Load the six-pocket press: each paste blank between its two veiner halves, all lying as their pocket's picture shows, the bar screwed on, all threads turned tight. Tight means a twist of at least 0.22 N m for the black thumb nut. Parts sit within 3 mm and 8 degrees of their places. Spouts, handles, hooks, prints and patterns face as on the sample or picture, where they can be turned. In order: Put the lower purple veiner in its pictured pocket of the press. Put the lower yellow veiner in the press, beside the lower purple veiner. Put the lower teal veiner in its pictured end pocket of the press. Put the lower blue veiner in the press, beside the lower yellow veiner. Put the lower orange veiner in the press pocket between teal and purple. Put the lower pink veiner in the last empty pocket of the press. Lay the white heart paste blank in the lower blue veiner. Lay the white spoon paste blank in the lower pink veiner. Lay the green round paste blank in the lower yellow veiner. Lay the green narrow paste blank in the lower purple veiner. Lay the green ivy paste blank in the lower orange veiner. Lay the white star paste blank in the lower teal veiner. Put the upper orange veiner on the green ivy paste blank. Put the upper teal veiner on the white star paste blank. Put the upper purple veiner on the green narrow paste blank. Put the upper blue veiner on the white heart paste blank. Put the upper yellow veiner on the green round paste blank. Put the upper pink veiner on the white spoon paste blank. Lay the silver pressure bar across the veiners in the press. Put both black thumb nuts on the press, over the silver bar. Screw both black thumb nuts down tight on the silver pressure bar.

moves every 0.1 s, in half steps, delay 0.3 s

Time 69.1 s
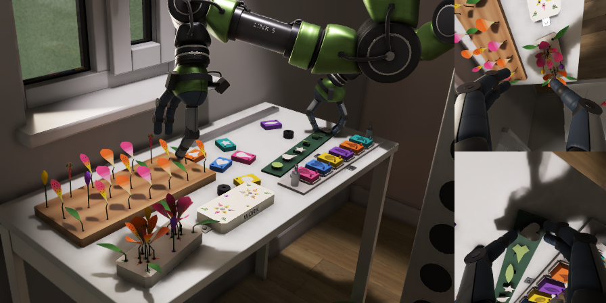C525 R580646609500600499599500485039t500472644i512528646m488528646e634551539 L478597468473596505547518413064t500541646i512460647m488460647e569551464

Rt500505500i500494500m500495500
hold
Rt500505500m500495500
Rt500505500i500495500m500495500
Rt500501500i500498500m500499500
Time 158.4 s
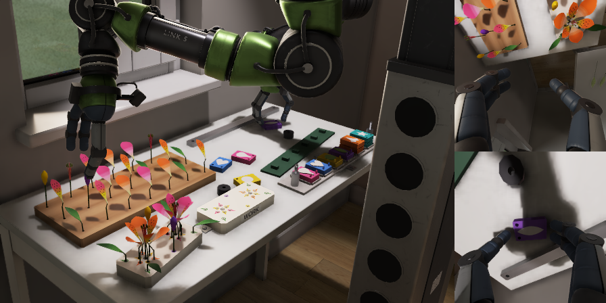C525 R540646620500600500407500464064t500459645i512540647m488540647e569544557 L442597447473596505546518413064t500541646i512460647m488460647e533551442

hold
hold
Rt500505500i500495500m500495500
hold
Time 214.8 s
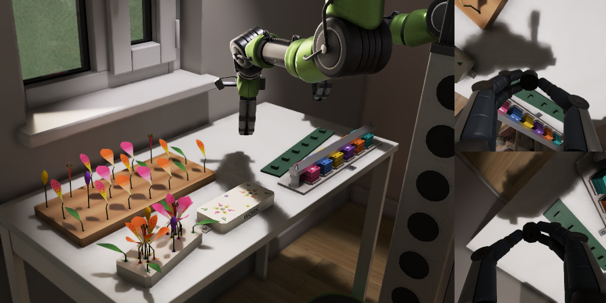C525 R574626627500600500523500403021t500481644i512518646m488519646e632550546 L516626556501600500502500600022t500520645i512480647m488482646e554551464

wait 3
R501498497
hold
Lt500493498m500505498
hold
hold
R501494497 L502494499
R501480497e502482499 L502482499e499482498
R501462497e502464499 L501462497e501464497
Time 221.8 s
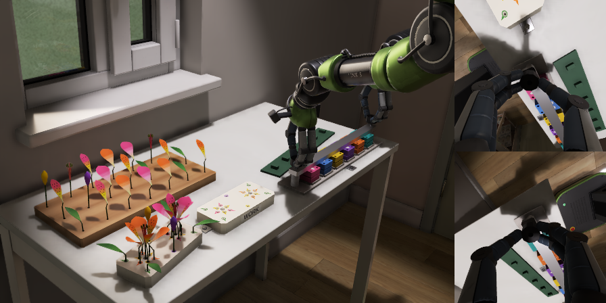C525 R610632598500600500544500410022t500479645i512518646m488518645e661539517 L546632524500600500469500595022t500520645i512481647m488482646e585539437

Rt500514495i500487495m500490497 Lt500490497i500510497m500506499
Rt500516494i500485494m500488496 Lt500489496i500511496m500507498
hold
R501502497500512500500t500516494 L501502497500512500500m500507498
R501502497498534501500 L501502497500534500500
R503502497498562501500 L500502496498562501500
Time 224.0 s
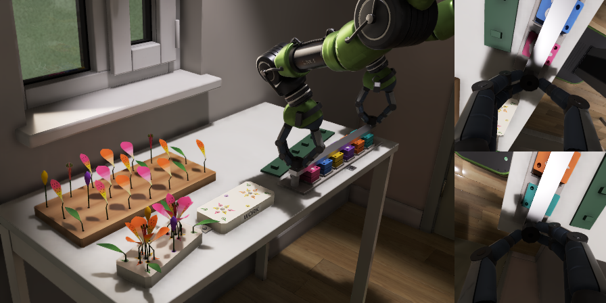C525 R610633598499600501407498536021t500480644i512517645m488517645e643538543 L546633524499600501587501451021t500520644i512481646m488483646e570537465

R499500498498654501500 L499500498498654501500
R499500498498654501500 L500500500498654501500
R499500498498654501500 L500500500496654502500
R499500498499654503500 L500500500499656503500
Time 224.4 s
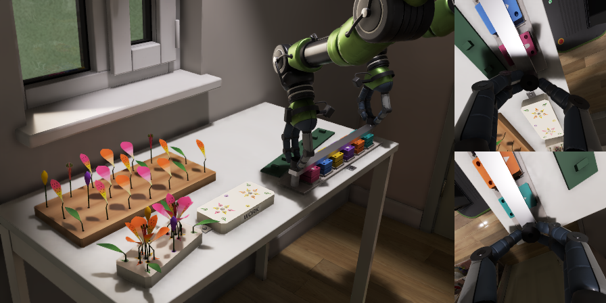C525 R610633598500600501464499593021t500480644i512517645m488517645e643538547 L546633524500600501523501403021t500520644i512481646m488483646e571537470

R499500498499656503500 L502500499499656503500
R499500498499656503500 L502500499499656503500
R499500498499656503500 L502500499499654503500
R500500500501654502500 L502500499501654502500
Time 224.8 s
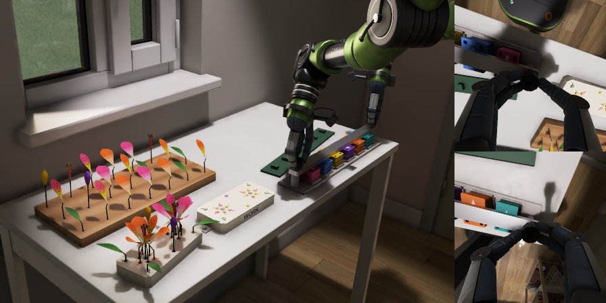C525 R610633598501600501544499590021t500480644i512517645m488518645e648539542 L546633524501600501443501418021t500520644i512481646m488483646e576538464

R502500499501652502500 L502500499501652502500
R502500499503650501500 L504500498501652502500
R501500497503638501500 L504500498502638504500
R501500497503618501500 L503500497503618503500
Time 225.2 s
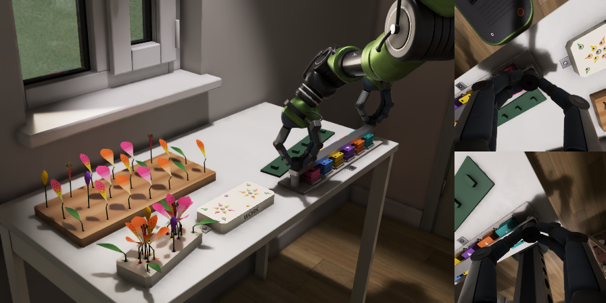C525 R610633598501600500596499526021t500480644i512517645m488518645e653540530 L546633524501600500401501487021t500520644i512481646m488483646e580540451

R503500497503602503500 L503500497503600503500
R501500497503586503500 L501500497503586501500
R501498497503560503500 L501500497503560501500
L499498498503534501500
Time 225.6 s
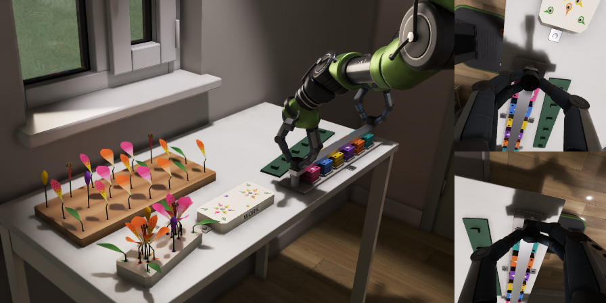C525 R610633598502600499588498452021t500480644i512517645m488518645e658539520 L546633524501600499420501560021t500520644i512481646m488483646e583540440

R501498497501514502500 Lm500509497
hold
Lt500488496i500510497m500508497
Lt500491497i500508498m500505498
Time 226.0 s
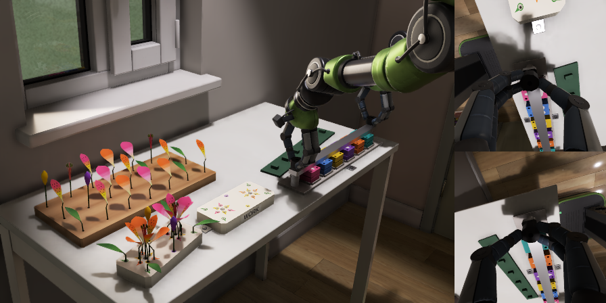C525 R610633598500600500564500423021t500480644i512517645m488518645e660539518 L546633524500600500448501585021t500520644i512481646m488483646e584540438

hold
Lt500489497i500509497m500507498
Lt500487496i500511496m500509497
L501500497t500485495i500513496m500511497
Rt500518493i500486495 Lt500486495
Lt500487495i500512496m500510497
Rt500509497i500493498m500494498 L501498497t500493498i500506498m500505498
Rt500501500i500499500m500499500 L500496496t500499500i500499500m500499500
R501498497500486500500t500499500i500501500m500501500 L500496494500486500500t500501500i500498500m500498500
R501498497500462500500t500497500i500502500m500503500 L500496494500460500500t500502500i500497500m500497500
R501498497500434500500t500497500i500504500m500504500 L500498496500432500500t500503500i500496500m500496500
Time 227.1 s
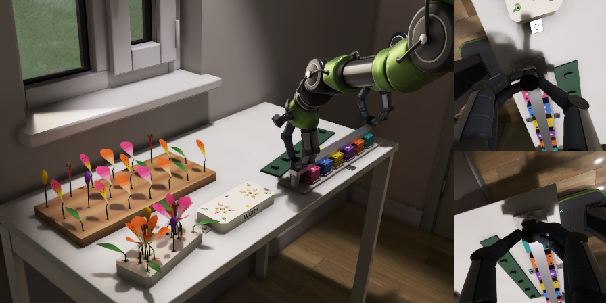C525 R610633598500600500562500422021t500480644i512518645m488518645e660539518 L546633524500600500449500586021t500520645i512481646m488482646e585540437

R501498497500412500500t500495500i500507500m500507500 L501498497500408500500t500505500i500494500m500493500
R499498498501400502500t500495500 L499498498501394502500t500506500
R498498501501384502500t500495501i500505501m500505501 L498498501501378502500t500506500
R498498501502368504500t500498501 L498498501501362502500t500502500m500498500
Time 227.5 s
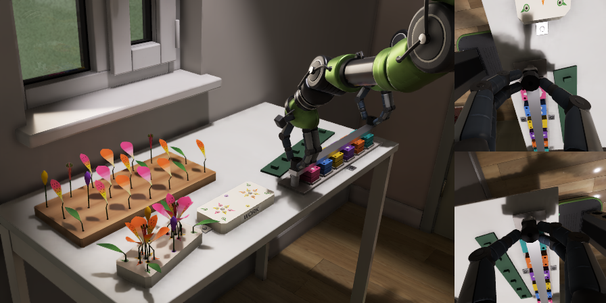C525 R610633598500600499574499432027t500476645i512520646m488520645e660539518 L546633524501600500436501577028t500524645i512478646m488479646e584540437

R498498501501356502500t500500501 L499496503501348502500
R498498501501350502500t500501500i500501500 L501498502499342503500m500499500
R500496500499348503500 L500498500498338501500t500499500
R502496499498348501500 L502498499498338501500
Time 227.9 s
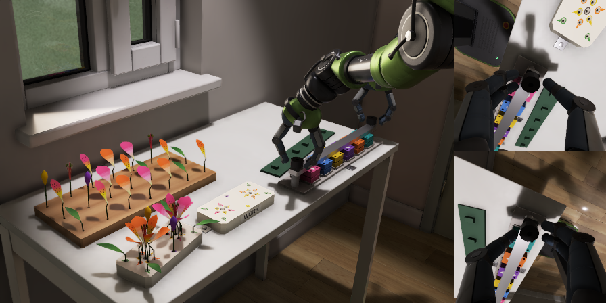C525 R610633597501600500599499485039t500470645i512526647m488526646e656540523 L546633523501600500403501525039t500530645i512473646m488474646e582540444

R501496497498348501500 L501498497497338499500
R501498497499348498500 L501496497497340499500
R501498497499348498500 L501498497499340498500
R501498497499348498500 L501498497499340498500
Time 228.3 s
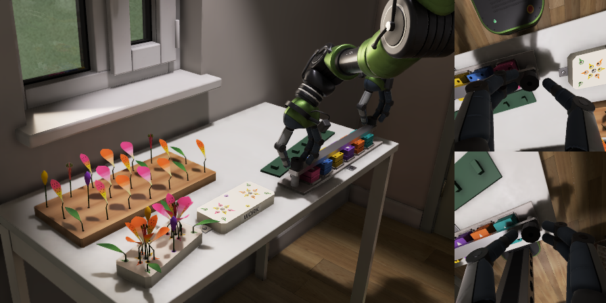C525 R610633598500600501578500563039t500471645i512527647m488527646e651540535 L546633524500600501419501442039t500529645i512473646m488473646e578539458

R501496497499348498500 L501498497499340498500
R501496497499348498500 L501498497499340498500
R501498497499348498500 L500498496499340498500
R501498497499348498500 L500498496499338498500
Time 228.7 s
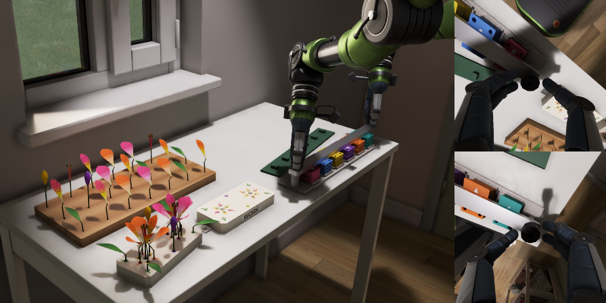C525 R610633598499600501506499600039t500471645i512527647m488527646e646538545 L546633524499600501493501400039t500529645i512473646m488473646e573537468

R501498497499348498500 L501498497499338498500
R501498497499348498500 L503498497501338497500
R501496497499348498500 L503498497501340497500
R503498497501348497500 L503498497501340497500
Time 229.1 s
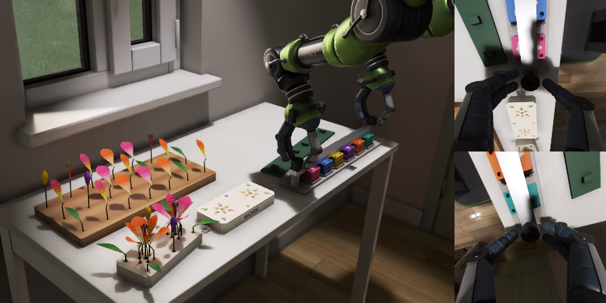C525 R610633598499600501430499571039t500471645i512527647m488527646e642538546 L546633524499600501573501431039t500529645i512473646m488473646e570537468

R504498498502348499500 L501498497501340497500
R504498498502348499500 L502498499502340499500
R502498499502348499500 L502498499502340499500
R501498497502348499500 L502498499503340501500
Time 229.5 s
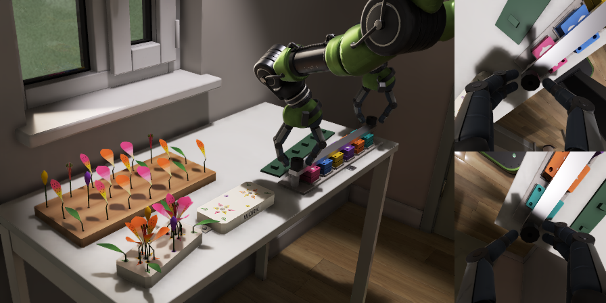C525 R610633598499600500400499496039t500471645i512527647m488527646e645539539 L546633524499600500599501513039t500529645i512473646m488473646e573539458

R501498497502362499500 L502498499503354501500
R502498499503380501500 L502498499503374501500
R500498500503396501500 L500498500503392501500
R500500500501416502500 L501498502503412501500
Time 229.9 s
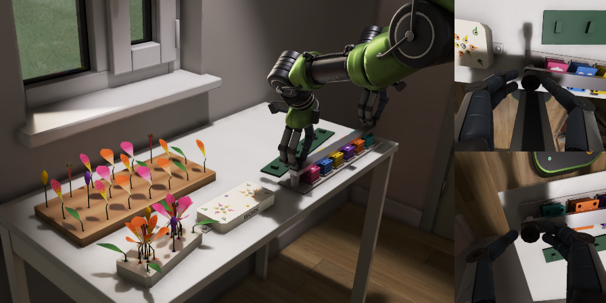C525 R610633598500600499436499423039t500471645i512527647m488527646e654540529 L546633524500600499553501585039t500529645i512473646m488473646e581540446

R500498500501446502500 L501498502503442501500
L503498501503470501500
R502498499
L502498499
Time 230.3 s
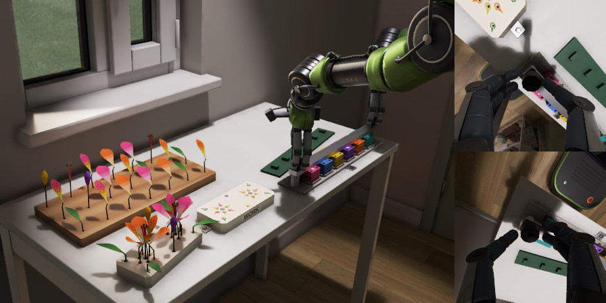C525 R610633598500600499493499400039t500471645i512527647m488527646e660539522 L546633524501600499491501600039t500529645i512473646m488473646e585540439

hold
hold
Rt500502500i500498500m500498500 Lt500498500i500502500m500502500
Rt500505500i500495500m500495500 L501500497500502500500t500495500i500504500m500505500
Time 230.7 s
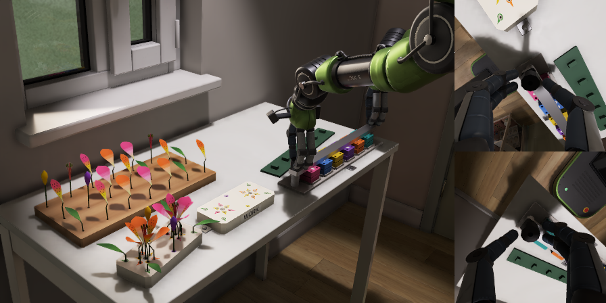C525 R610633598500600500505500400039t500471645i512527647m488527646e661539521 L546633524500600500478500598039t500529645i512473646m488473646e585539437

R501500497502502499500 L501500497500504500500i500504500
R501500497502508499500t500505500i500495500m500495500 L501500497500510500500t500495500i500504500m500505500
R502500499500528500500t500505500i500495500m500495500 L502500499500528500500t500495500i500504500m500505500
R502498499500550500500t500507498i500495499m500495499 L502500499500552500500t500501500i500504500
R502498499500580500500t500517493i500488496m500488496 L501500497500584500500t500493498i500504499m500504499
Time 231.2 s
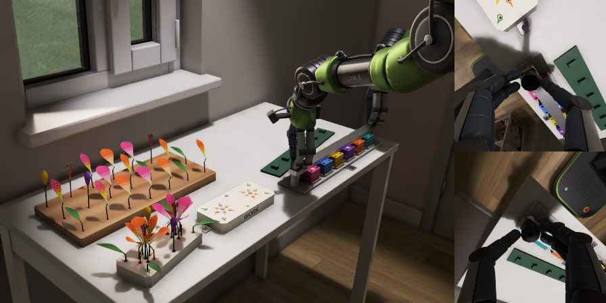C525 R610633598500600500504500400030t500476645i512523647m488523646e661539521 L546633524500600500479500598031t500525645i512477646m488477646e585539438

R503500497500602500500t500519492i500487495m500487495 L501498497500608500500t500483493i500510496m500510496
R501498497500622500500t500515494i500490496m500491496 L502498499502630499500t500475488i500516493m500516493
R503498497500638500500t500515494i500490496m500490496 L504498498502646499500t500477490i500513495m500514494
R503496497499646498500t500516493i500489496m500489496 L503496497502656499500t500477490i500514495m500515494
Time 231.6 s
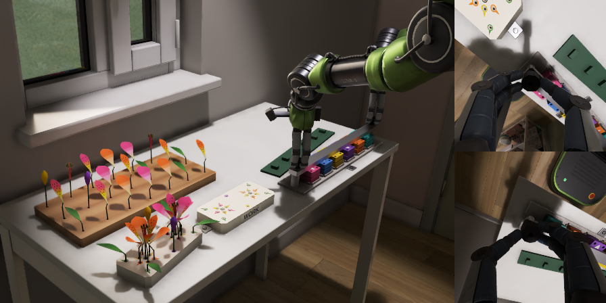C525 R610633598500600500476500403022t500480645i512518646m488518646e659540523 L546633524500600499509501600024t500523645i512481646m488481646e585540439

R500496496499650498500t500518493i500487496m500488496 L503496497502660499500t500476490i500515495m500517494
R500496496499652498500t500519492i500486495m500486495 L503496497501660497500t500475489i500516494m500518493
R500496496499652498500t500521491i500484494m500484494 L500496496499660498500
R500496496499652498500m500485495 L500496496499662498500t500477490
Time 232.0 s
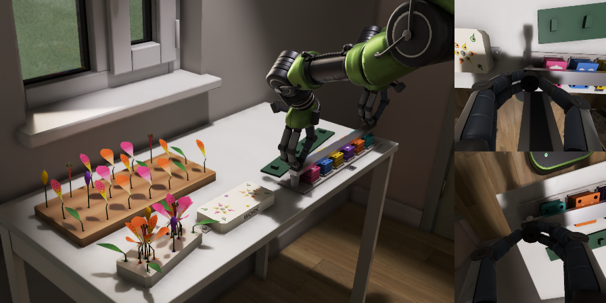C525 R611633598499600500417499445021t500480644i512518645m488518645e652540531 L546633524499600500577501564020t500520644i512483645m488483645e580540448

R500496496497652499500t500520492 L500496496497662499500
R501496497497652499500 L500496496497660499500t500478491i500515495m500517494
R499496498497652499500 L500496496497660499500
R499498498497652499500t500519492i500486495 L500496496497660499500
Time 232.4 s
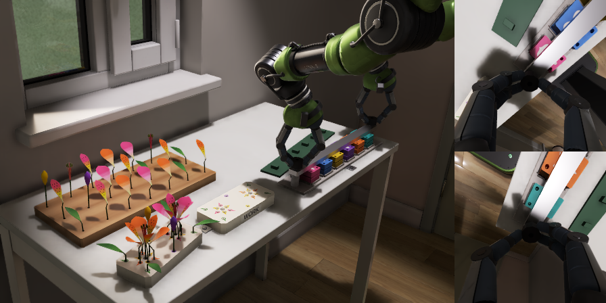C525 R611633598499600501403499525021t500480644i512518645m488518645e644539541 L547633524499600501598501481020t500520644i512483645m488482645e572539460

R499496498497652499500 L498496496497660499500
R499496498498652501500 L498496496498660501500t500480492i500514495m500516494
R499496498500652500500 L498498496498660501500m500515494
R499496498500652500500t500518493m500486495 L499498498498660501500t500481492i500513495
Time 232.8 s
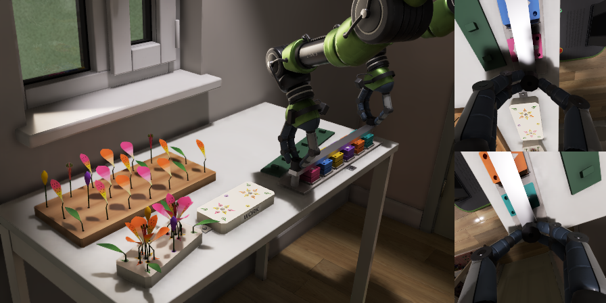C525 R610633598500600500453499588021t500480644i512518646m488518646e642538547 L547633524500600501548501412020t500520644i512483645m488482646e570537469

R499498498500652500500 L499496498498662501500t500481493m500514495
R499498498498652501500 L499496498499662503500t500482493
R499498498501654502500 L499496498499662503500
R501498497501654502500 L499498498499660503500
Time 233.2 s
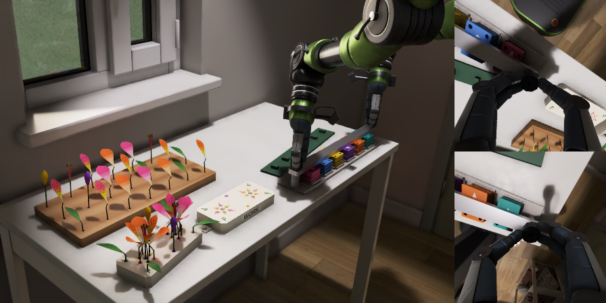C525 R610633598500600501534499594021t500480644i512518646m488518646e647539544 L546633524501600501464501407020t500520644i512483645m488482646e574537467

R501498497501654502500 L499498498499660503500
R502498499501650502500 L501498497501658502500t500482493i500512496
R502498499501648502500 L501498497501658502500
R503498497501636502500 L501496497503644503500m500513495
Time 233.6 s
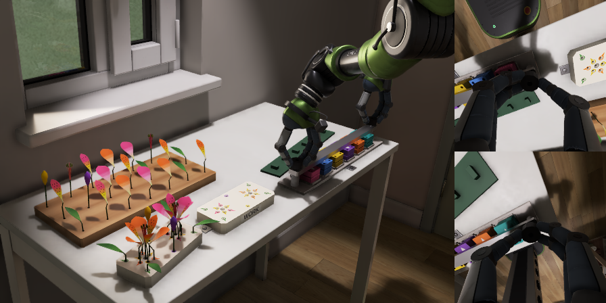C525 R610634598501600500593499537021t500480644i512518646m488518646e652540533 L546633524501600500405501469020t500520644i512483645m488482646e579540455

R503498497503616501500 L501496497503624503500
R503498497503598501500 L501498497503604501500
R503498497503586501500t500518493i500487495m500487495 L501498497503590501500
R501498497503562501500 L501496497503566501500
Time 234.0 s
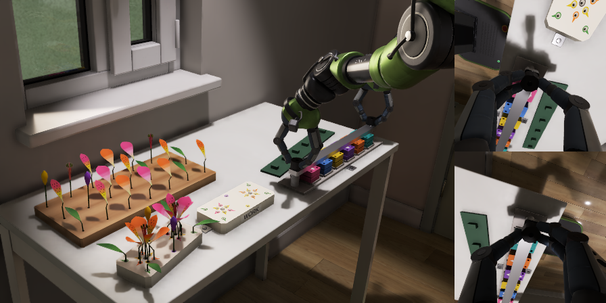C525 R610634598501600499591499459021t500480644i512518646m488518646e657540521 L546634524501600499414502551020t500520644i512483645m488482646e582540442

Ri500488496
R501496497502514499500t500517494
hold
hold
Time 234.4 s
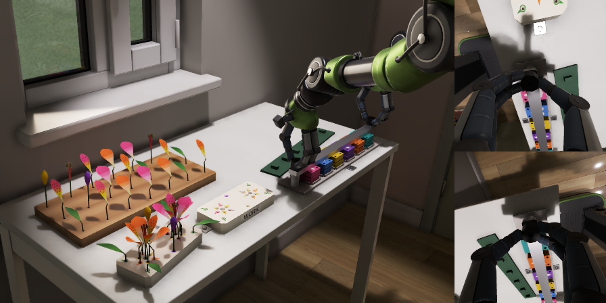C525 R610634598499600499565500424021t500480644i512518645m488518646e660539518 L546633524500600499447501585020t500520644i512483645m488482646e584540438

Rm500488496
hold
Rt500516494i500488496m500489496 Lt500483494i500511496
Rt500515494i500489496
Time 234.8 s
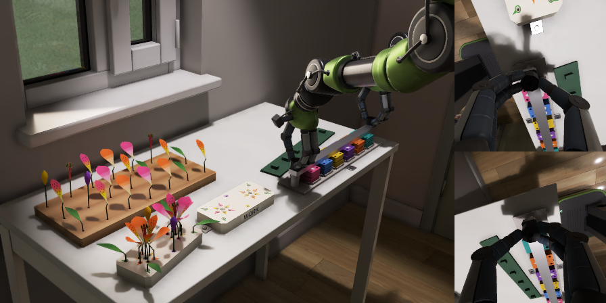C525 R610634598500600500562500422021t500480645i512518646m488518646e660539518 L546633524500600500450500586020t500520644i512483645m488482646e585539437

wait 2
Rt500509497i500493498m500493498 L501498497t500490497i500507498m500508498
R503498497500494500500t500502500i500499500m500499500 L501498497500494500500t500498500i500501500m500501500
R503498497500472500500t500499500i500501500m500501500 L503500497500472500500t500501500i500499500m500499500
R503498497500446500500t500498500i500503500m500503500 L503500497500446500500t500502500i500497500m500498500
R501498497500420500500t500497500i500504500m500504500 L501500497500420500500t500503500i500496500m500496500
R499498498500402500500t500496499i500506500m500507500 L500500500500402500500t500504499i500493500m500494500
R497498499501386502500t500495499i500506500 L500498500501386502500t500505500i500494501m500494501
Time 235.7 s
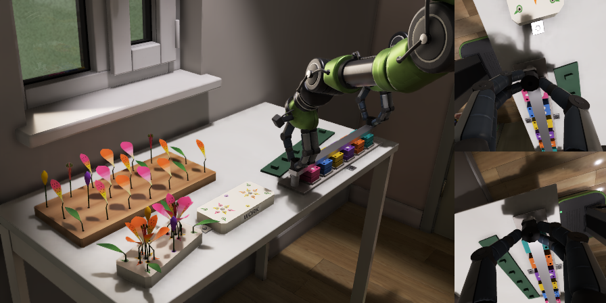C525 R610633598500600500565500424024t500478645i512519646m488518646e660539518 L546633524500600500446500584023t500522645i512482646m488481646e585539437

R498498501501370502500t500496500m500505500 L498498501501370502500t500505500i500495501
R498498501502358504500t500498501 L498496501502358504500t500502500i500497501m500497500
R498496501502350504500t500500501 L498498501501350502500i500498500m500498500
R500496500499348503500 L500498500501346502500t500499500i500498500
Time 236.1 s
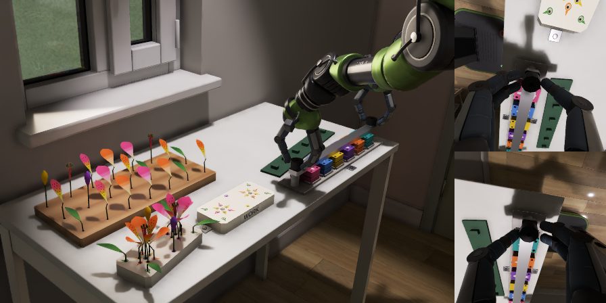C525 R611634597501600499593498463034t500473645i512524646m488524646e657539520 L547634523501600499413502550033t500527645i512477646m488476646e583540441

R502496499498346501500 L500498500498344501500
R502498499498346501500 L501498497498344501500
R502498499499346498500 L501498497497344499500
R501498497499346498500 L503498497499346498500
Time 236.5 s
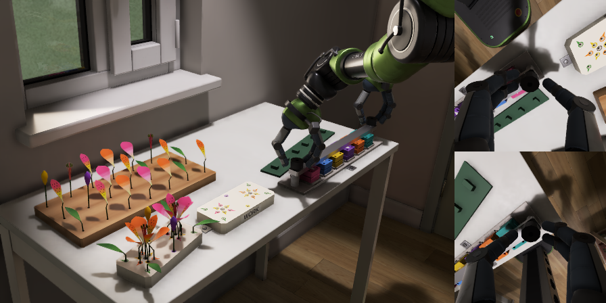C525 R610634598500600501592499540039t500471646i512527646m488527646e653540531 L546634524500600501404501474038t500529645i512474646m488473646e580540452

R501496497499346498500 L503498497499346498500
R501496497499346498500 L503498497499346498500
R501496497499346498500 L500498496499346498500
R501498497499346498500 L499496498499346498500
